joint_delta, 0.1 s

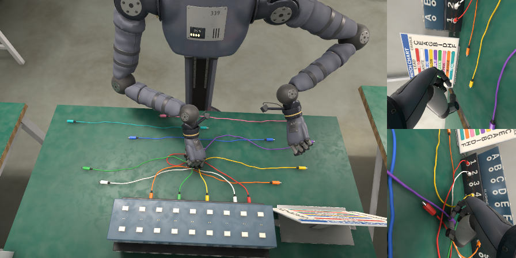R joints 13 19 -59 107 -14 -71 15, 428 -39 812, 27 -36 -89, 75 66 -4, 1, tips 17 34 107, 19 56 109, 7 44 64, -10 41 58, -22 41 52. L joints -7 70 -38 132 -15 -73 40, 386 389 908, 20 67 -72, -96 28 0, 9, tips 18 -30 106, 17 -65 108, 7 -43 74, -10 -41 66, -21 -39 60. Torso joints 786. Base. Camera 791 -37 1760, -49 1 -87, -2 100 2

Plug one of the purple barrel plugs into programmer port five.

R501468499514450423507499t504524485i505477482m500501499r500500500l500500500 L500501500499500501501500t501500500i500501500m500500500l500500500 B500500500
